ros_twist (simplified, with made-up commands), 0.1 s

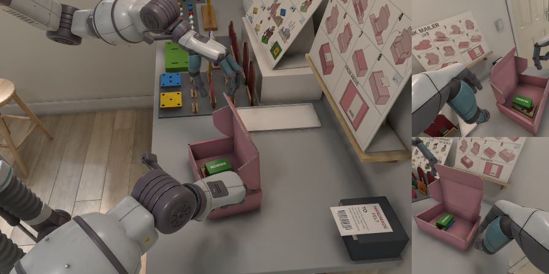R 603 -160 104, 0 36 -93, 95 28 11, 9, tips 21 37 154, 23 79 155, 8 54 92. L 627 157 190, 19 -25 -95, -90 34 -27, 60, tips 22 -17 153, 29 -97 155, 6 -97 155. Base. Camera 554 -675 775, 3 74 -67, 100 -7 -2

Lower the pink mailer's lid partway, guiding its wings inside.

right_twist: {linear: {x: 0.073, y: 0.024, z: -0.003}, angular: {x: 0.13, y: -0.09, z: -0.41}}
right_gripper: {position: 0.012}
right_thumb: {thumb_x: 0.000, thumb_y: 0.000, thumb_z: 0.000}
right_index: {index_x: 0.003, index_y: 0.015, index_z: 0.000}
right_middle: {middle_x: 0.000, middle_y: 0.000, middle_z: 0.000}
left_twist: {linear: {x: 0.067, y: -0.072, z: -0.021}, angular: {x: -0.02, y: -0.02, z: -0.33}}
left_gripper: {position: 0.051}
left_thumb: {thumb_x: -0.005, thumb_y: 0.018, thumb_z: 0.001}
left_index: {index_x: 0.000, index_y: 0.000, index_z: 0.000}
left_middle: {middle_x: 0.000, middle_y: 0.000, middle_z: 0.000}
cmd_vel: {linear: {x: 0.000, y: 0.000}, angular: {z: 0.00}}
